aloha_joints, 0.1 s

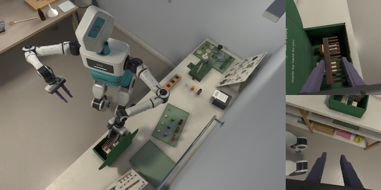R joints 97 60 -75 118 -70 79 -14, 412 -143 222, 12 45 -88, 97 -26 0, 39. L joints 95 56 -93 102 -96 68 24, 556 243 118, 37 -17 -91, -41 -91 0, 49. Torso joints 310. Base. Camera 909 484 1487, -48 -9 -87, -30 95 7
[1.664, 0.984, -1.629, 1.786, -1.677, 1.194, 0.411, 0.38, 1.689, 1.041, -1.310, 2.055, -1.224, 1.387, -0.249, 0.31, 0.310, 0.000, 0.000, 0.000]

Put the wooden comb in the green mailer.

[1.561, 1.036, -1.649, 1.828, -1.800, 1.014, 0.425, 0.30, 1.689, 1.042, -1.310, 2.055, -1.223, 1.387, -0.250, 0.31, 0.310, 0.000, 0.000, 0.000]
